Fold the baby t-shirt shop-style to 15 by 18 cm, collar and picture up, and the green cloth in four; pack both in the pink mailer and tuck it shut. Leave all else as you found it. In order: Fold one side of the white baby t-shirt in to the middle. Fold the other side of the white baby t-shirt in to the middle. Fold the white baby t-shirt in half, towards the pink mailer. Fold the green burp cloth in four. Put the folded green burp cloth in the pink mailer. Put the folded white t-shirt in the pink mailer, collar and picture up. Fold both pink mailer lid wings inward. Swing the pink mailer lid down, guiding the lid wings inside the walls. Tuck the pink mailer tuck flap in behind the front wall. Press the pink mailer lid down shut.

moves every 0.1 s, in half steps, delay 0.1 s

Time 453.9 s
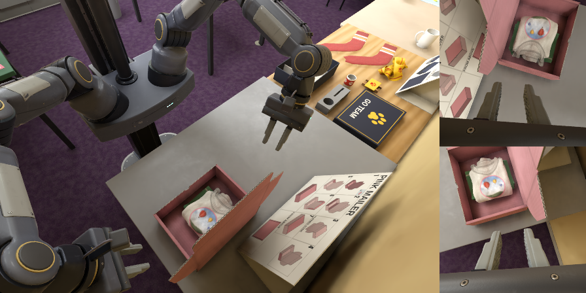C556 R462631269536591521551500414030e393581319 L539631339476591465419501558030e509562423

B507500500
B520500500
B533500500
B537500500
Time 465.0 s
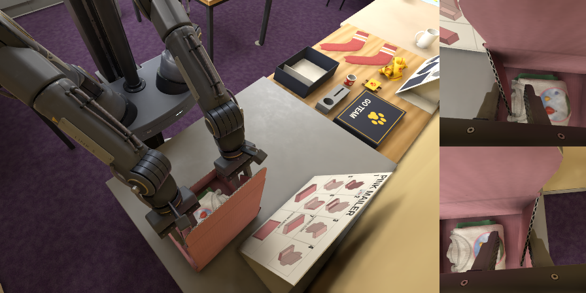C556 R484653284527591469426499433037e414553335 L522653318528591470425500433036e468559392

R490498496500500500503 L507500513500500500504
R490498496 L509498511
R490498496 L509498511
R491498497 L507498510
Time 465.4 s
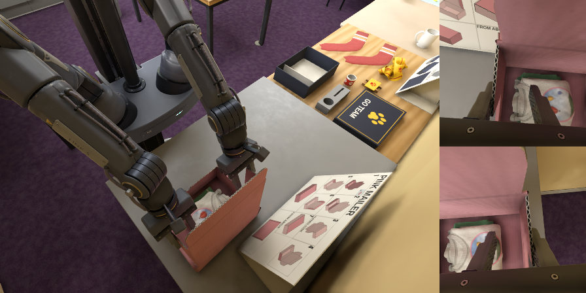C556 R482653283527591470425500433044e412553334 L523653320527591470425500433044e469558393

R494498497 L504498507
L503498506
R499498501499500499503
hold
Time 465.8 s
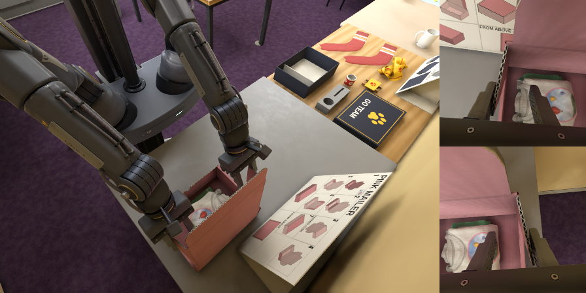C556 R481653282527591470425500433044e411553334 L524653321527591469425500433044e470558394

R500498503500500500500
R500498503
hold
hold
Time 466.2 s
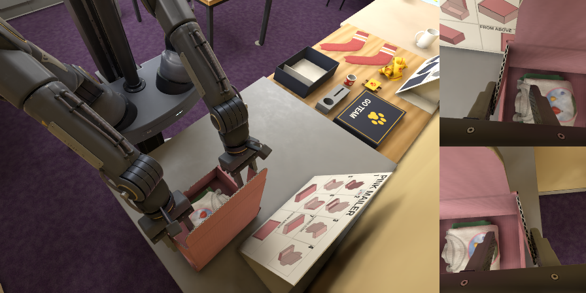C556 R481653282528591470426500433047e411553334 L524653321527591469425500433044e470557394

R500498503500500500509 L500498503500500500512
hold
hold
hold
